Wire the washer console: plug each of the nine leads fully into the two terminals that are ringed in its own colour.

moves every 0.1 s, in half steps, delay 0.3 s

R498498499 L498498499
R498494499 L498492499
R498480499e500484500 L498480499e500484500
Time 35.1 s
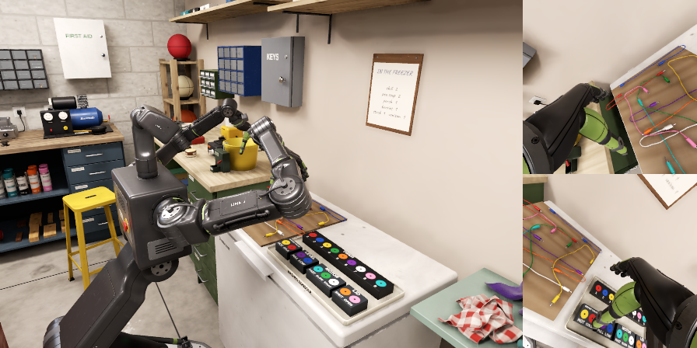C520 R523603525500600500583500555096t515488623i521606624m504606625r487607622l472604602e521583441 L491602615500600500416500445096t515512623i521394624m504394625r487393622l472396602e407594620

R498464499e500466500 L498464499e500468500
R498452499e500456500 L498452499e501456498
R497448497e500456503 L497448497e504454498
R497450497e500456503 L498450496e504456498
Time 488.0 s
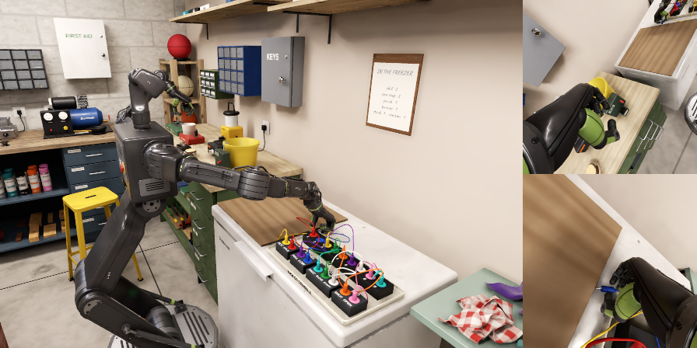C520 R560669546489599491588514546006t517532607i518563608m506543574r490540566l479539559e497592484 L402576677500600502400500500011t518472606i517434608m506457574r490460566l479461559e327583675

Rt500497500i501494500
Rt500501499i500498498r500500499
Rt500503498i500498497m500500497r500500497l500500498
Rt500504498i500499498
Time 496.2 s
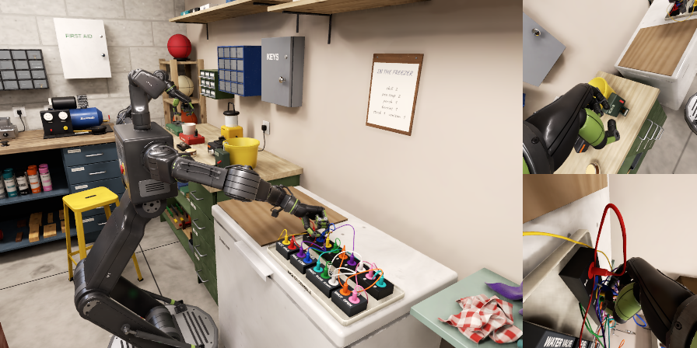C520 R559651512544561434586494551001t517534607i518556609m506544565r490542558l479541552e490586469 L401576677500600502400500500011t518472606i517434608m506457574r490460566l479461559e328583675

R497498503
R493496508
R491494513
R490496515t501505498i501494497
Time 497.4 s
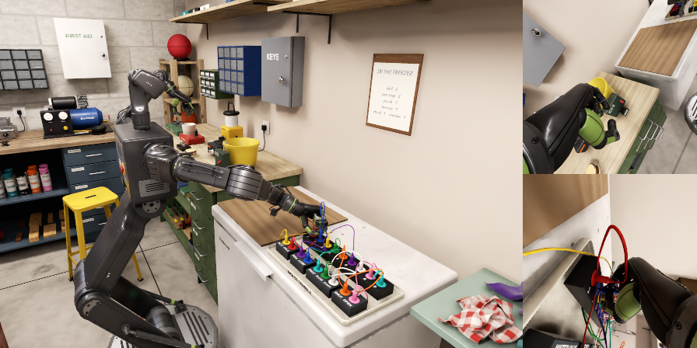C520 R557652516544561434586493551001t517534607i519556609m506545564r490543557l478541551e491586471 L401576677500600502400500500011t518472606i517434608m506457574r490460566l479461559e328583675

hold
hold
hold
hold
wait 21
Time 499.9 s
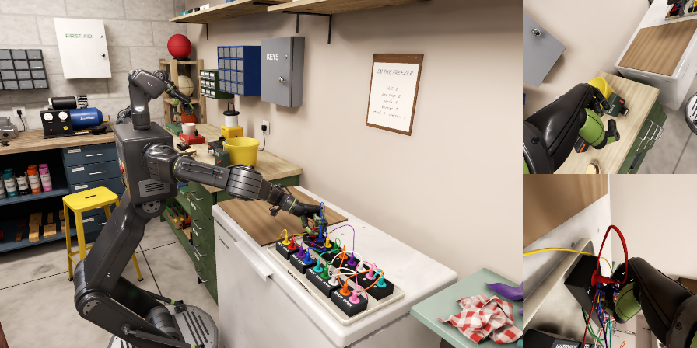C520 R557652516544562435586493551001t517534607i519556609m506545563r490543556l478541551e491586471 L401576677500600502400500500011t518472606i517434608m506457574r490460566l479461559e328583675

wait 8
R500502497t502510495i502490494
R501504496t502511494i502489493
R500508494t502511494
R498510496
R498510496i495493496
R500506497t502507497
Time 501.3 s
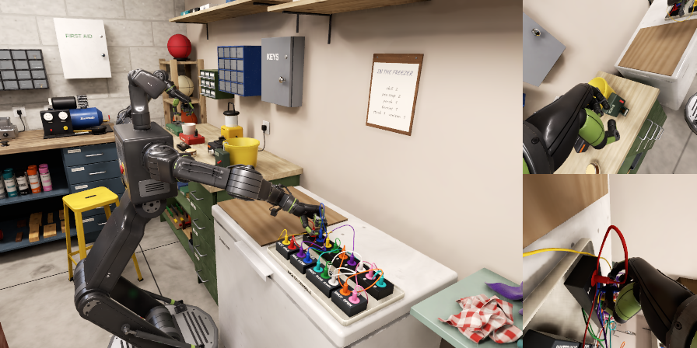C520 R557652516544562435586493551000t517535606i524555609m506545563r490543556l478541551e491587472 L401576677500600502400500500011t518472606i517434608m506457574r490460566l479461559e328583675

Rt502507497i498494497
Rt502507497i502493496
Rt502508497i502492496
R498498499
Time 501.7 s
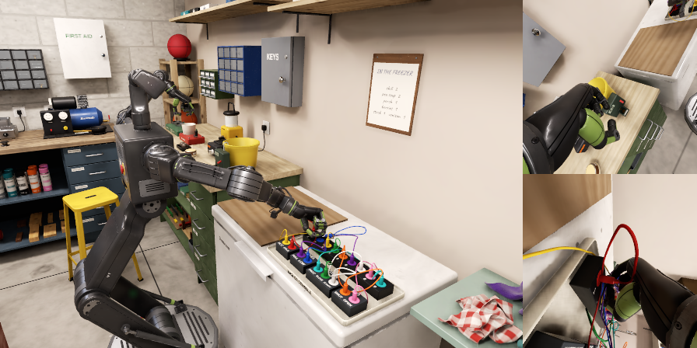C520 R557655516544562434586494551000t517540604i520550606m506545563r490543556l478541551e491587472 L402576677500600502400500500011t518472606i517434608m506457574r490460566l479461559e328583675

hold
Rt501505498i501496497m500501498r500501498l500501498
Rt501500500i500500499l500501499
Rm500500501r500500501l500500501
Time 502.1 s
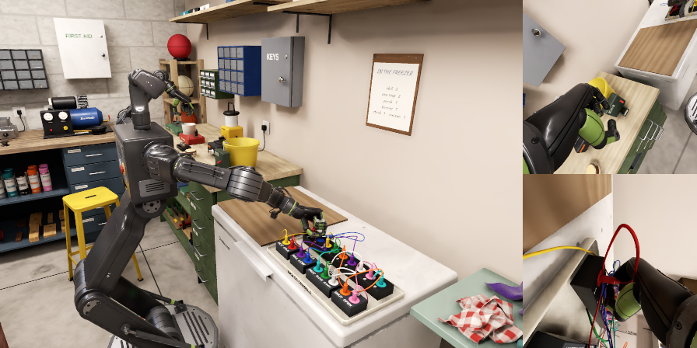C520 R557655516544562434586494551000t517540605i519550607m506545563r490543556l478541551e491587472 L401576677500600502400500500011t518472606i517434608m506457574r490460566l479461559e328583675

R498494499t501498501i500502500m500498503
R497486500t500493502i499508501m500497505r500499503l501498505
R497480503t500489502i498514501m500500507r500499505l501498507
R497476503t500489502i498513501m500500508r500498508l500499504
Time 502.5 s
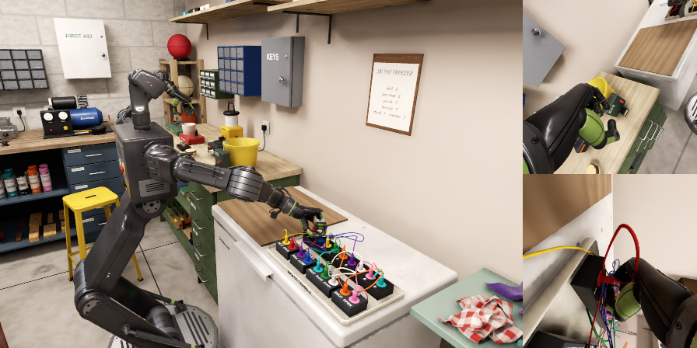C520 R557655516544562434586494551000t517540605i519551607m506546561r490543555l478542550e491587472 L401576677500600502400500500011t518472606i517434608m506457574r490460566l479461559e328583675

R497478500505500504500t500494500i499508500m500500506
R498482499511498509500m500500505r500499504l500500502
R500482497518496513500l500500502
R500480497524496518500t500501500i500499500r500500501
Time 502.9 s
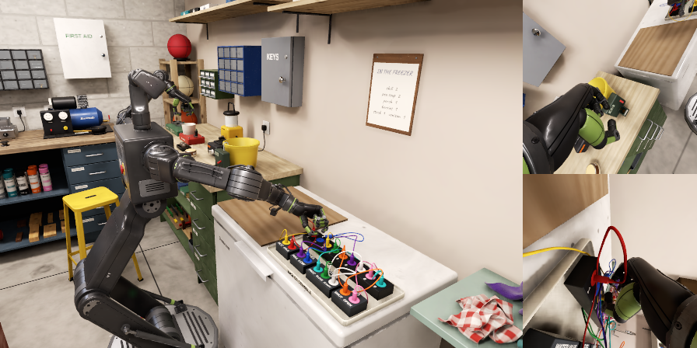C520 R557651516544561434586494551009t517530607i518564608m506544569r490542561l479540557e491586471 L401576677500600502400500500011t518472606i517434608m506457574r490460566l479461559e328583675

R500478497527496521500l500500501
R501478496527496524500l501499501
R501480496527496524500
R500480497527496521500
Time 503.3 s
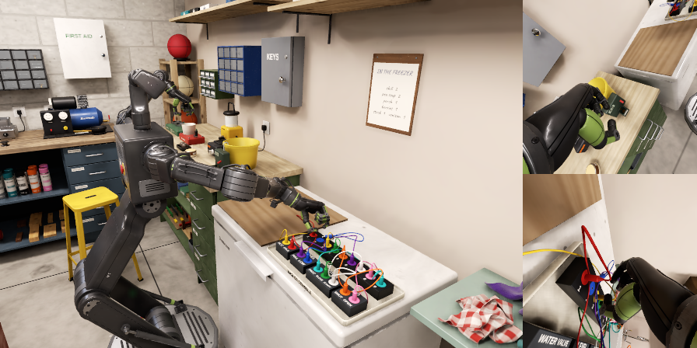C520 R557648517539573444585496553012t517528607i517566608m506544574r490541565l478540558e487584466 L402576677500600502400500500011t518472606i517434608m506457574r490460566l479461559e328583675

R500482497522498517500
R500486497515498513500
R498492499509498508500
R500494500
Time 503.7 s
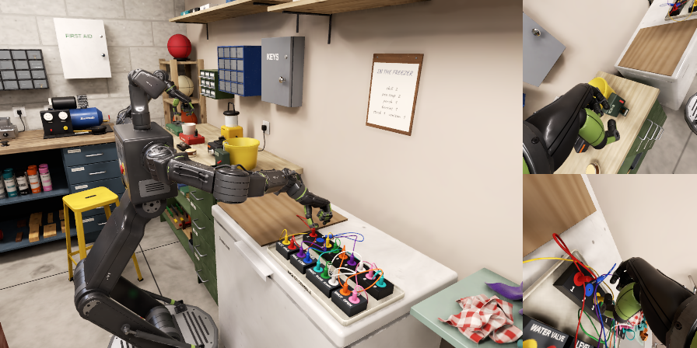C520 R557644517526588461584499555011t517529607i517566608m506544574r490541566l479539559e483583460 L401576677500600502400500500011t518472606i517434608m506457574r490460566l479461559e328583675

hold
hold
R502500501498494506500
R505502504492488512500
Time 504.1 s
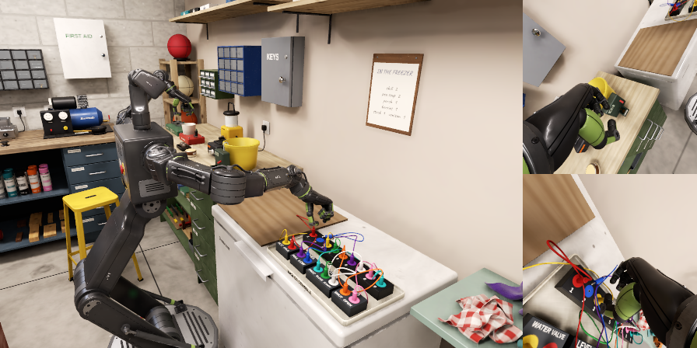C520 R556643517521593469583500556011t517529607i517566608m506544574r490541566l479539559e481583458 L401576677500600502400500500011t518472606i517434608m506457574r490460566l479461559e328583675

R510502506489484519500
R513504506486480522500e528480538
R515504507485476524500e532482543
R515502507485476527500
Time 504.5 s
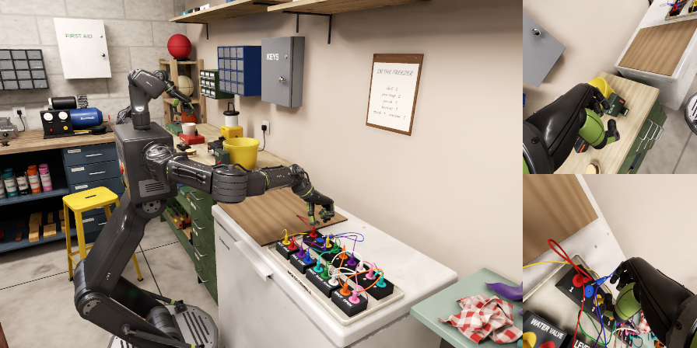C520 R557643517518593467580505559011t517529607i517566608m506544574r490541566l479539559e482582460 L401576677500600502400500500011t518472606i517434608m506457574r490460566l479461559e328583675

R512504508485478527500
R512506508485478524500
R515510507485476524500
R516512509483476525500
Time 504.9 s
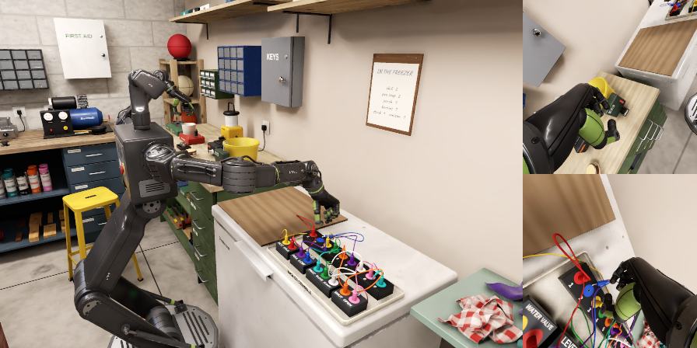C520 R560644519507591459567526570011t517529607i517566608m506544574r490541566l479539559e489579468 L402576677500600502400500500011t518472606i517434608m506457574r490460566l479461559e328583675

R518516510483476525500
R518518510485478524500
R515518507487480521500
R512514508490482518500
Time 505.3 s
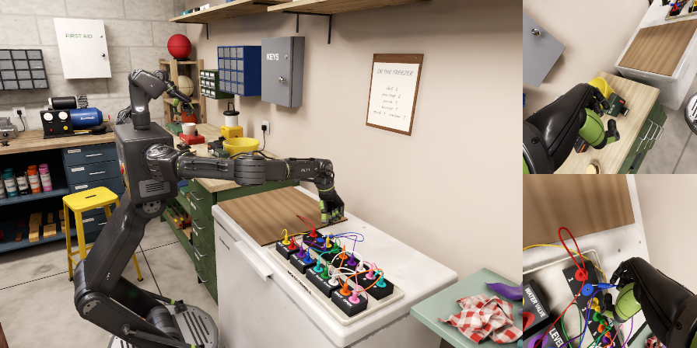C520 R563646520498586449547546575011t517529607i517566608m506544574r490541566l479539559e496579482 L402576677500600502400500500011t518472606i517434608m506457574r490460566l479461559e328583675

R507508504491488513500
R504504501493492508500
R503502500497494503500
R501500498499498502500
